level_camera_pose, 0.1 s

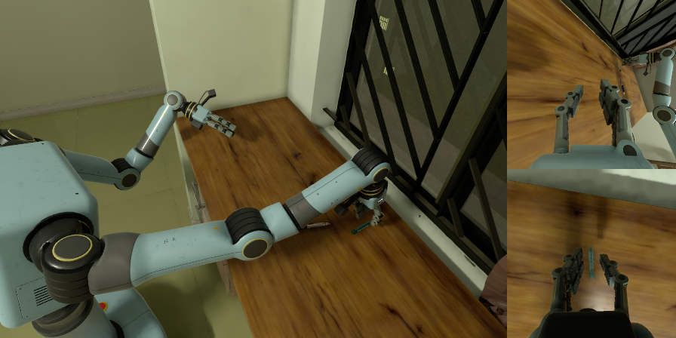R 319 701 608, 24 96 16, 53 0 -85, 30. L -81 659 966, 87 36 -33, 5 -73 -68, 30. Camera 741, 0 65 76, 100 1 0
R580675402524596516553500415030 L480665492587536467505427432030

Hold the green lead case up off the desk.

R580677403522597513552500415030
